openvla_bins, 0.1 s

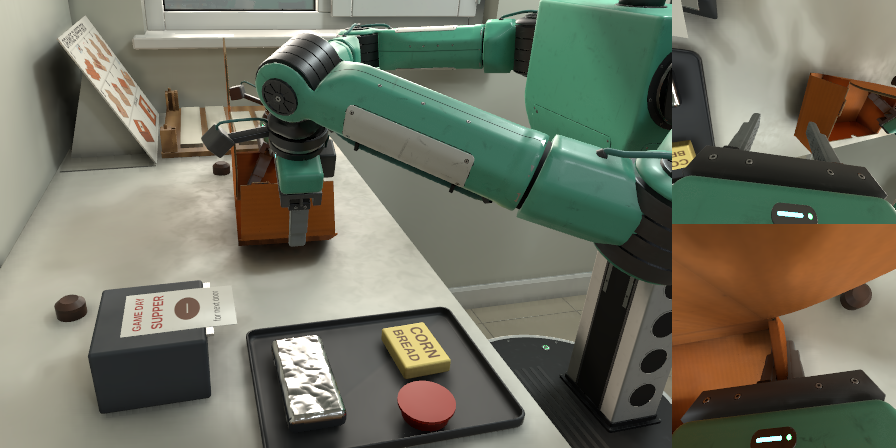R -158 -84 1086, -42 84 33, -19 -44 88, 9. L -55 -13 736, -9 66 74, -17 -75 64, 68. Base. Camera 421, 2 -90 -43

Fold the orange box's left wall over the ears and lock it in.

128 128 128 128 128 128 17 127 136 137 130 128 129 159 128 128 128
